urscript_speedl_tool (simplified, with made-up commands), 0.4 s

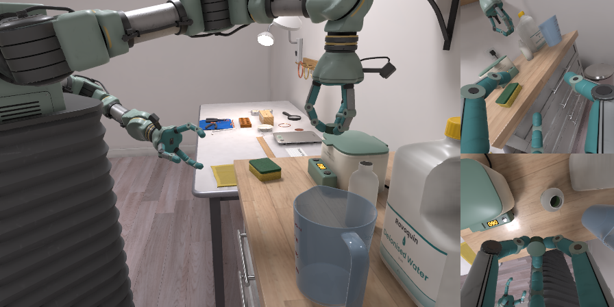R 206 190 654, -2 100 1, -70 -1 -72, 23, tips 0 -21 145, 16 10 144, -16 10 144. L -115 314 858, 74 17 -65, -66 0 -75, 97, tips 0 57 146, 49 -28 147, -49 -28 147. Camera 394, -1 35 94, 100 3 0

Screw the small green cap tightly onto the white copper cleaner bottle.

right: speedl(in_tool([0.131, 0.014, 0.000, 0.00, 0.00, -0.95]), a=5)
right: rq_move(240)
right: set_thumb([0.000, 0.000, 0.000])
right: set_index([0.000, 0.000, 0.000])
right: set_middle([0.000, 0.000, 0.000])
left: speedl(in_tool([0.000, 0.000, 0.000, 0.00, 0.00, 0.00]), a=5)
left: rq_move(80)
left: set_thumb([0.000, 0.000, 0.000])
left: set_index([0.000, 0.000, 0.000])
left: set_middle([0.000, 0.000, 0.000])
